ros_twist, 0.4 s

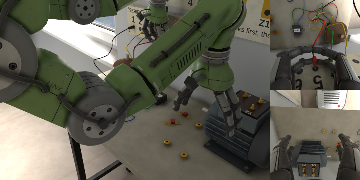R 375 -264 207, 0 0 -100, 0 100 0, 126, tips 18 -74 147, 18 74 147, -18 74 147, -18 -74 147. L 636 135 227, 6 15 -99, 15 98 16, 0, tips 18 0 129, 18 -14 129, -18 -12 131, -18 10 129. Base. Camera -78 -494 577, 59 62 -52, 71 -70 -3

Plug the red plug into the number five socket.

right_twist: {linear: {x: 0.000, y: 0.000, z: 0.000}, angular: {x: 0.00, y: 0.00, z: 0.00}}
right_gripper: {position: 0.126}
right_thumb: {thumb_x: 0.000, thumb_y: 0.000, thumb_z: 0.000}
right_index: {index_x: 0.000, index_y: 0.000, index_z: 0.000}
right_middle: {middle_x: 0.000, middle_y: 0.000, middle_z: 0.000}
right_ring: {ring_x: 0.000, ring_y: 0.000, ring_z: 0.000}
left_twist: {linear: {x: 0.015, y: 0.000, z: 0.001}, angular: {x: 0.00, y: 0.00, z: 0.00}}
left_gripper: {position: 0.000}
left_thumb: {thumb_x: 0.002, thumb_y: -0.010, thumb_z: -0.010}
left_index: {index_x: 0.000, index_y: 0.014, index_z: -0.013}
left_middle: {middle_x: 0.000, middle_y: 0.014, middle_z: -0.015}
left_ring: {ring_x: 0.000, ring_y: -0.016, ring_z: -0.014}
cmd_vel: {linear: {x: 0.000, y: 0.000}, angular: {z: 0.000}}
